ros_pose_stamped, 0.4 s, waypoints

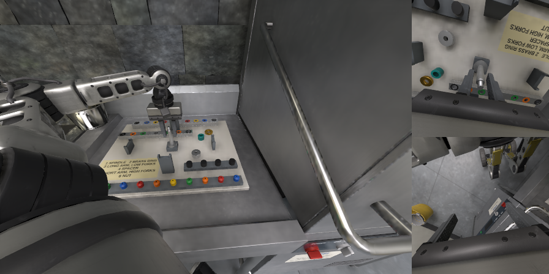R 210 -280 297, 0 0 -100, 0 100 0, 110. L 349 447 95, 0 0 -100, -70 72 0, 29. Base. Head 40 38. Camera 106 56 418, 60 51 -62, 64 -77 0
right_pose: {position: {x: 0.2100, y: -0.2801, z: 0.2972}, orientation: {x: 0.000, y: 1.000, z: 0.000, w: 0.000}}
right_gripper: {position: 0.1100}
left_pose: {position: {x: 0.3493, y: 0.4465, z: 0.0949}, orientation: {x: -0.377, y: 0.926, z: 0.000, w: 0.000}}
left_gripper: {position: 0.0292}
base: {forward: 0.0000, left: 0.0000, turn_left: 0.000}
head: {pan: 0.699, tilt: 0.665}

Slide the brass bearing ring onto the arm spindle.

left_pose: {position: {x: 0.3577, y: 0.4446, z: 0.1509}, orientation: {x: -0.385, y: 0.923, z: 0.000, w: 0.001}}
left_gripper: {position: 0.0602}
head: {pan: 0.697, tilt: 0.664}
